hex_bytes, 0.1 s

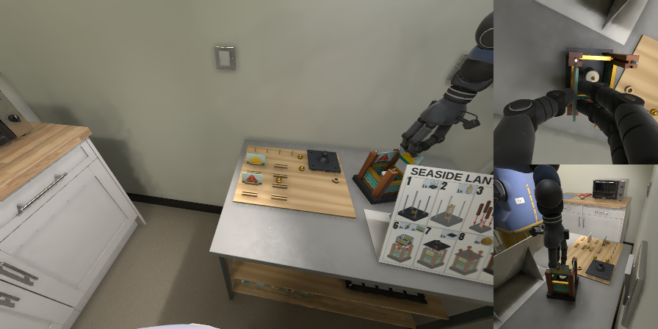R 574 411 521, -6 100 0, -99 -6 -13, 0, tips 0 -12 176, 15 9 178, -15 10 178. Base. Camera 611, 0 68 74, 100 1 0

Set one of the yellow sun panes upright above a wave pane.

8017F4877800800800FFF800800800800800800800800800800800800
